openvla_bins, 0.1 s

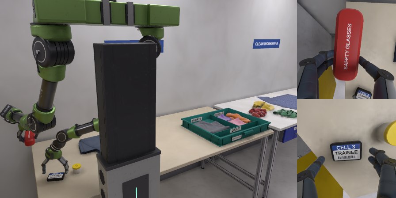R -549 425 1276, -3 96 27, 99 -1 15, 109, tips 0 -64 146, 12 63 147, -12 62 147. L -766 252 1392, -15 82 56, 90 -12 42, 52, tips 0 34 145, 12 -35 147, -12 -35 146. Base. Camera 815, 0 -96 -28

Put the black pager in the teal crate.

128 133 130 129 127 127 219 128 130 128 128 127 128 128 127 128 128 128 128 128 128 128 75 128 128 128 128 128 128 128 128 128 128 128 128
